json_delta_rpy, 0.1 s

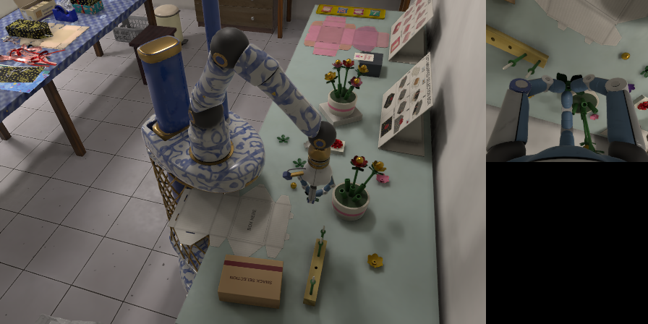R 449 97 180, 0 0 -100, -48 88 1, 9, tips 0 -12 132, 13 7 132, -10 6 132. Base. Camera 887 -537 1085, -55 45 -70, 67 74 -5

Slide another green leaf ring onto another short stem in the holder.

{"arm": {"position": {"x": 18.6, "y": -14.2, "z": 0.2}, "rotation": {"roll": 0.1, "pitch": -0.2, "yaw": -0.8}, "grip": 0.00}}
